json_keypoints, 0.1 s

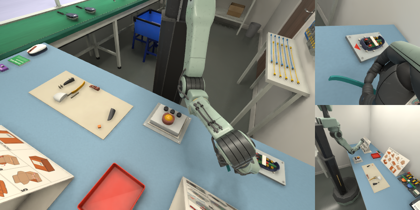R 565 177 68, -4 -5 -100, -12 99 -4, 0, tips 22 47 129, 25 63 131, 8 53 78, -14 51 69. Base. Camera 766 -151 621, -64 6 -76, -4 99 11
{"arm": {"points": [569.8, 182.5, 188.1, 566.3, 166.9, 68.7, 563.9, 186.8, 67.9], "thumb": [22.3, 46.5, 128.8], "index": [25.5, 63.5, 131.2], "middle": [7.8, 53.3, 78.1], "ring": [-14.1, 50.5, 68.9]}, "base": [0.0, 0.0, 0.000]}

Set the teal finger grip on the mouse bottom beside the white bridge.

{"arm": {"points": [562.2, 237.6, 188.0, 560.9, 223.9, 68.4, 555.1, 243.0, 68.0], "thumb": [23.2, 50.0, 127.5], "index": [26.1, 60.0, 128.8]}, "base": [0.3, 0.0, 0.000]}
